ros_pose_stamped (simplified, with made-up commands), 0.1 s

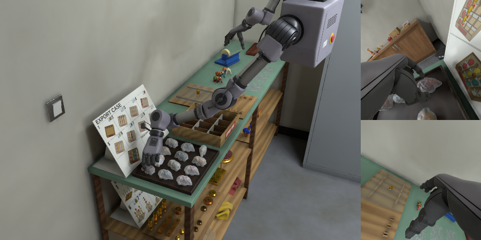R 507 -299 345, 0 0 -100, 100 0 0, 96, tips 15 -12 123, 26 105 124, 5 106 125, -16 106 122, -40 102 103. L 430 602 46, -4 11 -99, 34 -94 -11, 24, tips 15 -20 125, 23 -74 125, 5 -44 74, -11 -40 66, -27 -38 60. Base. Camera -467 1587 1081, 51 -69 -51, -81 -59 0
right_pose: {position: {x: 0.5075, y: -0.2987, z: 0.3452}, orientation: {x: 0.707, y: 0.707, z: 0.000, w: 0.000}}
right_gripper: {position: 0.0960}
right_thumb: {thumb_x: 0.0150, thumb_y: -0.0121, thumb_z: 0.1231}
right_index: {index_x: 0.0259, index_y: 0.1054, index_z: 0.1244}
right_middle: {middle_x: 0.0050, middle_y: 0.1063, middle_z: 0.1253}
right_ring: {ring_x: -0.0161, ring_y: 0.1062, ring_z: 0.1217}
right_little: {little_x: -0.0397, little_y: 0.1020, little_z: 0.1032}
left_pose: {position: {x: 0.4303, y: 0.6020, z: 0.0459}, orientation: {x: -0.984, y: -0.171, z: 0.009, w: 0.057}}
left_gripper: {position: 0.0240}
left_thumb: {thumb_x: 0.0152, thumb_y: -0.0196, thumb_z: 0.1246}
left_index: {index_x: 0.0229, index_y: -0.0737, index_z: 0.1255}
left_middle: {middle_x: 0.0050, middle_y: -0.0437, middle_z: 0.0744}
left_ring: {ring_x: -0.0113, ring_y: -0.0399, ring_z: 0.0663}
left_little: {little_x: -0.0271, little_y: -0.0377, little_z: 0.0597}
base: {forward: 0.0000, left: 0.0000, turn_left: 0.000}

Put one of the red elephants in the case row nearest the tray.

right_pose: {position: {x: 0.5073, y: -0.2986, z: 0.3451}, orientation: {x: 0.707, y: 0.707, z: 0.000, w: 0.000}}
right_thumb: {thumb_x: 0.0150, thumb_y: -0.0120, thumb_z: 0.1231}
left_pose: {position: {x: 0.4303, y: 0.6020, z: 0.0419}, orientation: {x: -0.984, y: -0.170, z: 0.008, w: 0.057}}
left_gripper: {position: 0.0162}
left_thumb: {thumb_x: 0.0151, thumb_y: -0.0252, thumb_z: 0.1246}
left_index: {index_x: 0.0229, index_y: -0.0688, index_z: 0.1255}
left_middle: {middle_x: 0.0050, middle_y: -0.0437, middle_z: 0.0740}
left_ring: {ring_x: -0.0113, ring_y: -0.0403, ring_z: 0.0661}
left_little: {little_x: -0.0271, little_y: -0.0377, little_z: 0.0600}
